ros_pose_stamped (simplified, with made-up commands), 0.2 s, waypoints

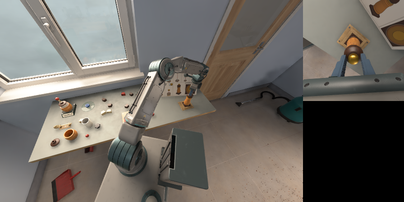R -270 -555 174, 0 0 -100, -31 -95 0, 34. Base. Head -78 52. Camera -62 76 791, 12 -61 -78, -98 -20 0
pose: {position: {x: -0.2701, y: -0.5545, z: 0.1738}, orientation: {x: -0.987, y: 0.159, z: 0.000, w: 0.001}}
gripper: {position: 0.0336}
base: {forward: 0.0000, left: 0.0000, turn_left: 0.000}
head: {pan: -1.370, tilt: 0.901}

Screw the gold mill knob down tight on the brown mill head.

pose: {position: {x: -0.2700, y: -0.5557, z: 0.1737}, orientation: {x: -0.996, y: 0.085, z: 0.000, w: 0.001}}
gripper: {position: 0.0000}
